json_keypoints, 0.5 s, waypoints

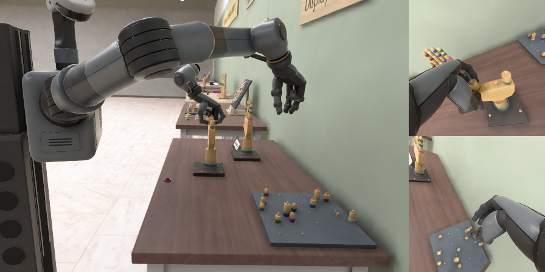R 661 -204 1043, 0 1 -100, 93 37 0, 22, tips 17 27 123, 25 66 125, 6 66 124, -13 40 67. L 546 162 924, 0 -20 -98, -100 -3 0, 12, tips 17 -27 107, 26 -66 109, 6 -45 63, -14 -42 56. Base. Camera 223 -974 1156, 24 94 -23, 97 -25 3
{"right": {"points": [661.1, -204.8, 1162.7, 641.3, -211.5, 1042.6, 680.6, -195.8, 1042.7], "thumb": [17.1, 27.0, 123.5], "index": [25.2, 65.8, 125.1], "middle": [5.6, 65.8, 124.5], "ring": [-13.1, 40.5, 66.7]}, "left": {"points": [546.0, 186.8, 1041.1, 530.3, 161.8, 923.6, 562.5, 162.8, 923.6], "thumb": [17.3, -26.6, 107.2], "index": [25.7, -65.6, 109.0], "middle": [5.6, -44.9, 63.2], "ring": [-13.5, -42.3, 56.3]}, "base": [0.0, 0.0, 0.000]}

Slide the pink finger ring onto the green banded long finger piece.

{"right": {"points": [661.2, -204.8, 1162.6, 641.4, -211.4, 1042.6, 680.6, -195.8, 1042.7], "thumb": [17.1, 26.5, 123.5], "index": [24.9, 65.9, 125.1], "middle": [5.6, 65.4, 124.4], "ring": [-13.3, 40.4, 66.3]}, "left": {"points": [535.8, 180.3, 1099.8, 515.7, 156.3, 982.4, 554.0, 155.2, 982.3], "thumb": [17.2, -22.1, 107.4], "index": [25.7, -69.4, 109.1], "middle": [5.6, -44.9, 72.0], "ring": [-13.5, -40.1, 64.9]}}
